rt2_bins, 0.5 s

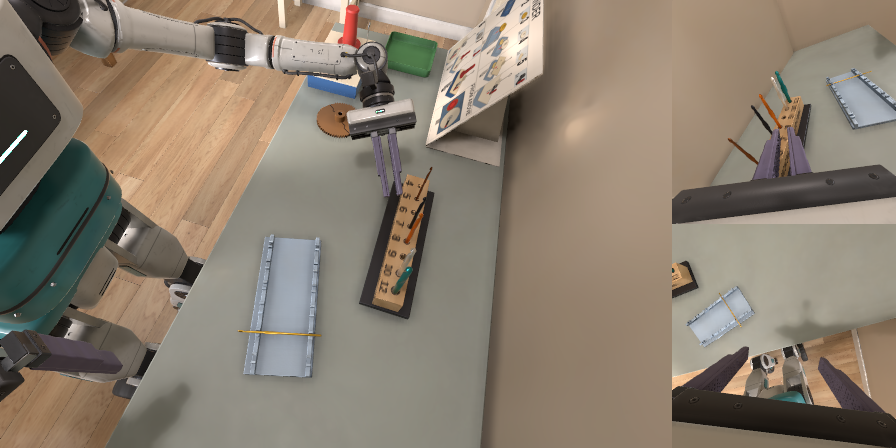R 280 -221 254, 4 9 -99, -52 -85 -10, 128. L 609 247 114, 35 -82 -45, -93 -26 -26, 14. Base. Camera 542 -174 678, -4 49 -87, 98 20 7

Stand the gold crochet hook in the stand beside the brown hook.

0 128 128 128 128 128 128 0 106 83 139 183 111 77 228 128 128 128
